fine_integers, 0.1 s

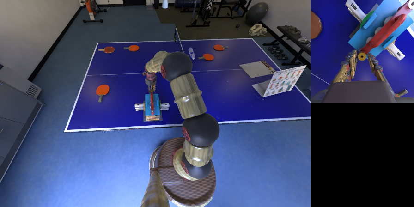R 645 195 232, 0 0 -100, -72 70 0, 36. Base. Head -3 60. Camera 46 191 1038, 49 -3 -87, -5 -100 0
64464,19535,23187,12221,-28913,-19,3564,0,0,0,-497,10519

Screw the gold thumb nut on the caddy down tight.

64486,19455,23200,15383,-27431,54,3564,19,3,0,-499,10521
